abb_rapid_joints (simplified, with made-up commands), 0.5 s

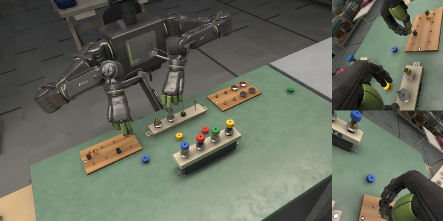R joints 84 58 -62 117 60 -104 72, 479 -290 97, -1 0 -100, 91 -42 -1, 14, tips 14 33 124, 24 62 125, 6 62 125, -10 42 56, -22 42 51. L joints 103 16 -88 94 83 -61 32, 475 -95 105, 2 -2 -100, -62 78 -3, 41, tips 15 -19 124, 23 -75 125, 6 -75 126, -10 -41 63, -22 -40 57. Torso joints 279. Base. Camera 1113 -468 743, -65 35 -67, 55 83 -10
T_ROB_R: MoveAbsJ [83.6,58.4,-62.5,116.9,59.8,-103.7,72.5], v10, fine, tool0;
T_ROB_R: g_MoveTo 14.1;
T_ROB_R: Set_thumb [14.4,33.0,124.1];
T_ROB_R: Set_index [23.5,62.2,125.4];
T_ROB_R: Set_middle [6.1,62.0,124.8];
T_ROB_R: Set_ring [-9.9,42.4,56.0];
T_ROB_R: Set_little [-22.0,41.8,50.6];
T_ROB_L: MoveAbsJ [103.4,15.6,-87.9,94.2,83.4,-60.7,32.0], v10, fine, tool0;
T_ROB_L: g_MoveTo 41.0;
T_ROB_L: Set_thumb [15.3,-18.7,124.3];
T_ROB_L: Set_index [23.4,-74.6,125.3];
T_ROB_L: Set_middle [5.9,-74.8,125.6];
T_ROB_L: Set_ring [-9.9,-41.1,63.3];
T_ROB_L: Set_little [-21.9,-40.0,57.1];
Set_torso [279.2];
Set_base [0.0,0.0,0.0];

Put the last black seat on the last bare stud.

T_ROB_R: MoveAbsJ [86.3,46.0,-63.3,116.6,62.2,-101.9,67.4], v300, fine, tool0;
T_ROB_R: g_MoveTo 0.0;
T_ROB_R: Set_thumb [16.8,49.1,119.0];
T_ROB_R: Set_index [22.0,53.4,122.5];
T_ROB_R: Set_middle [5.4,54.4,121.9];
T_ROB_R: Set_ring [-10.0,42.6,55.9];
T_ROB_R: Set_little [-21.6,41.8,50.5];
T_ROB_L: MoveAbsJ [103.1,32.8,-85.9,103.4,88.9,-62.0,22.9], v300, fine, tool0;
T_ROB_L: Set_thumb [15.5,-18.2,124.4];
T_ROB_L: Set_middle [5.9,-75.3,125.7];
T_ROB_L: Set_ring [-10.0,-40.2,65.3];
T_ROB_L: Set_little [-21.1,-39.1,58.6];
Set_torso [276.9];
